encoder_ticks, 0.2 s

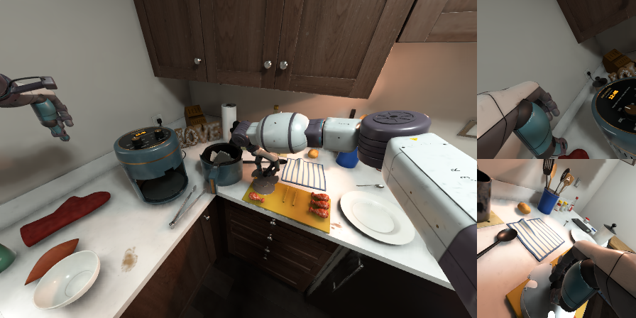R joints 102 22 -106 80 75 -106 150, 754 -135 1021, 1 1 -100, -5 -100 -1, 14, tips 21 39 153, 34 71 154, 9 77 154. L joints 15 108 4 120 61 -66 73, 599 550 1330, 21 13 -97, -82 -51 -25, 49, tips 22 -23 153, 30 -93 154, 6 -93 154. Torso joints 551. Base. Head 0 36. Camera 139 0 1547, 81 0 -59, 0 -100 0
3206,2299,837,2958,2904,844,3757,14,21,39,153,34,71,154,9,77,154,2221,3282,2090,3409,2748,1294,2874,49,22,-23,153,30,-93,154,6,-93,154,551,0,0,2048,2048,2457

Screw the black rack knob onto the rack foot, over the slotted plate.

3226,2274,799,2915,2982,841,3826,0,23,65,144,31,60,150,8,64,148,2223,3283,2091,3411,2749,1294,2875,49,22,-23,153,30,-93,154,6,-93,155,551,0,0,2048,2048,2458
